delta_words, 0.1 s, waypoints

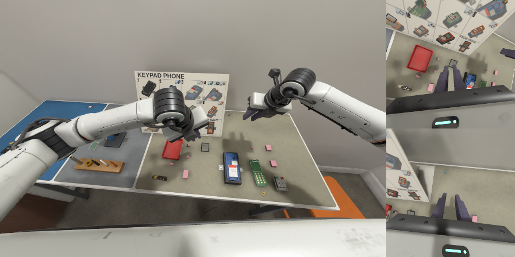R 255 429 399, -5 92 40, 99 10 -10, 27. L 9 417 286, 22 91 34, 89 -33 31, 14. Base. Head -2 52. Camera 558, 0 79 62, 100 0 0

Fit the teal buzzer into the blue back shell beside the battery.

R left 12 down 19 away 35 tipaway 2 ccw 22 tipright 3 L left 1 tipnear 1 B500500500 E500500
